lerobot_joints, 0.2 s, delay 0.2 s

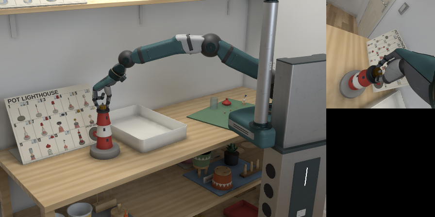R joints -62 53 54 37 -2, 408 673 234, 1 -1 -100, 46 89 0, 10, tips 6 29 125, 23 64 125, 7 44 69. Torso joints 610. Base. Camera -1275 1140 833, 86 -39 -33, -41 -91 0
{"j1.pos": -61.6, "j2.pos": 53.0, "j3.pos": 53.5, "j4.pos": 36.5, "j5.pos": -1.5, "grip.pos": 10, "thumb_x.pos": 5.9, "thumb_y.pos": 29.1, "thumb_z.pos": 125.3, "index_x.pos": 22.7, "index_y.pos": 63.9, "index_z.pos": 125.4, "middle_x.pos": 6.5, "middle_y.pos": 44.0, "middle_z.pos": 69.5, "t1.pos": 610.3, "forward.pos": 0.0, "left.pos": 0.0, "turn_left.pos": 0.0}

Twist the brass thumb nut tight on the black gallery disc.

{"j1.pos": -61.6, "j2.pos": 53.0, "j3.pos": 53.5, "j4.pos": 36.5, "j5.pos": -1.5, "grip.pos": 0, "thumb_x.pos": 16.4, "thumb_y.pos": 27.2, "thumb_z.pos": 125.4, "index_x.pos": 14.3, "index_y.pos": 67.4, "index_z.pos": 125.4, "middle_x.pos": 6.5, "middle_y.pos": 44.0, "middle_z.pos": 70.5, "t1.pos": 610.2, "forward.pos": 0.2, "left.pos": 0.0, "turn_left.pos": 0.0}
